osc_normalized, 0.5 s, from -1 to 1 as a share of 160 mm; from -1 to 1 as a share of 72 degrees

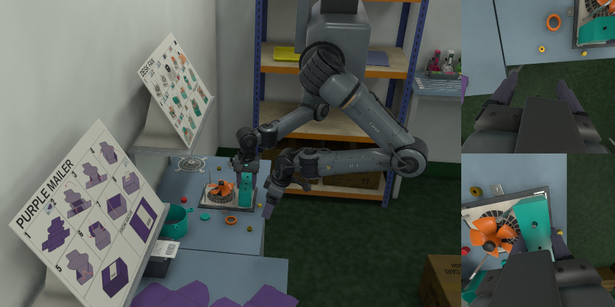R 274 -13 70, -1 0 -100, -100 -1 1, 47. L 167 200 135, 24 -10 -97, -23 -97 4, 82. Base. Camera 101 1527 1134, 13 -85 -51, -99 -15 0

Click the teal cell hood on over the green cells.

[0.000, 0.000, 0.077, 0.000, 0.000, 0.000, 0.13, 0.000, 0.000, 0.000, 0.000, 0.000, 0.000, -0.74, 0.000, 0.000, 0.000]
